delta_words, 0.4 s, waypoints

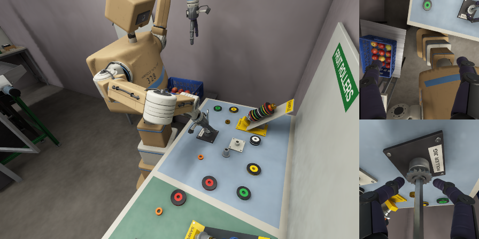R 85 651 665, 37 87 32, -64 -1 76, 49, tips 0 -34 146, 0 32 146. L 56 256 992, 0 100 0, -25 0 -97, 126, tips 0 75 146, 0 -74 147. Base. Camera 704, -7 65 76, 99 11 0

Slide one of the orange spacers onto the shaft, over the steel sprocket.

R left 27 up 32 near 38 open 7t500497500i500503500 L right 0 tipaway 0 B500500500
